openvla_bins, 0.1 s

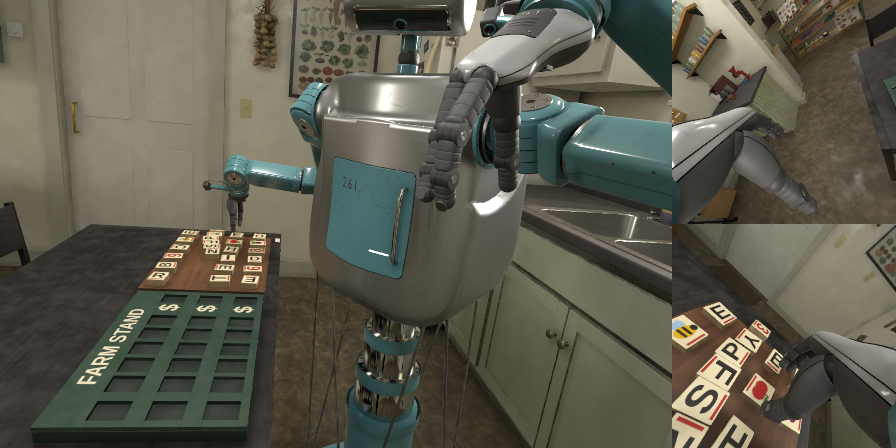R -327 3 1384, -9 96 27, -9 -27 96, 57, tips 15 10 124, 21 81 125, 4 83 125. L 113 -33 348, -9 96 27, 73 -12 68, 96, tips 15 12 123, 21 -106 124, 4 -106 125. Base. Camera 1234, 9 -96 -27

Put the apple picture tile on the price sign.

128 132 129 128 128 128 110 128 129 128 128 126 128 128 125 128 128 128 128 128 128 128 255 128 128 128 128 128 128 128 128 128 128 128 128
